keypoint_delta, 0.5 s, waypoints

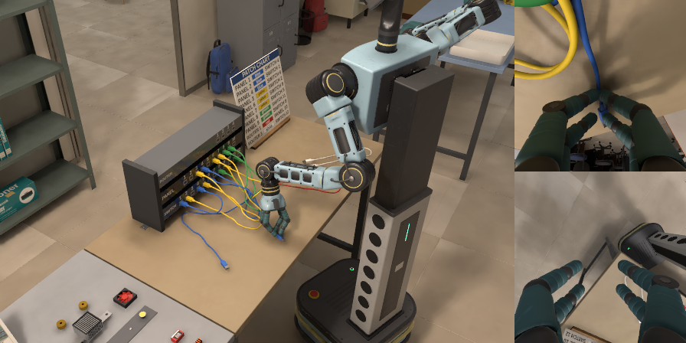R 597 990 1952, 0 100 0, 4 0 -100, 44, tips 19 -30 131, 19 30 131, -19 30 131, -19 -30 131. L 65 1197 1302, 12 93 -35, 95 0 32, 0, tips 18 4 130, 19 -8 130, -19 -11 131, -19 10 131. Base. Camera 1219, 0 59 81, 100 0 0

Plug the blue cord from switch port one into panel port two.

R499500500501499504501499495i500501500r500500500 L500503499499500499499499499t501501500i500512497m500492501r500509500 B500500500
